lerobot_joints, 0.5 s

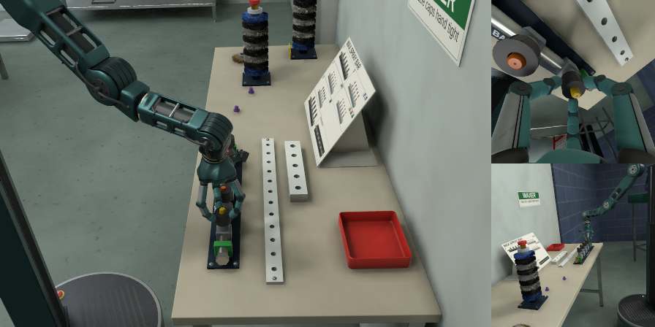R joints 47 39 41 21 -95 54, 422 -348 109, -4 -24 -97, -19 -95 25, 40, tips 0 -30 152, 24 14 152, -24 14 153. Torso joints 839. Base. Camera 143 -1209 895, 31 75 -58, 92 -40 -3
{"j1.pos": 46.6, "j2.pos": 38.9, "j3.pos": 41.2, "j4.pos": 20.9, "j5.pos": -95.1, "j6.pos": 53.5, "grip.pos": 27, "thumb_x.pos": 0.0, "thumb_y.pos": -29.7, "thumb_z.pos": 152.0, "index_x.pos": 24.4, "index_y.pos": 14.1, "index_z.pos": 152.1, "middle_x.pos": -23.5, "middle_y.pos": 13.6, "middle_z.pos": 152.6, "t1.pos": 838.7, "forward.pos": 0.0, "left.pos": 0.0, "turn_left.pos": 0.0}

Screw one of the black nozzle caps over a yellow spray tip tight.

{"j1.pos": 45.2, "j2.pos": 41.5, "j3.pos": 35.4, "j4.pos": -4.4, "j5.pos": -102.2, "j6.pos": -10.2, "grip.pos": 25, "thumb_x.pos": 0.0, "thumb_y.pos": -29.2, "thumb_z.pos": 152.0, "index_x.pos": 20.1, "index_y.pos": 11.9, "index_z.pos": 151.0, "middle_x.pos": -23.4, "middle_y.pos": 13.3, "middle_z.pos": 152.7, "t1.pos": 838.7, "forward.pos": 0.1, "left.pos": 0.0, "turn_left.pos": 0.0}
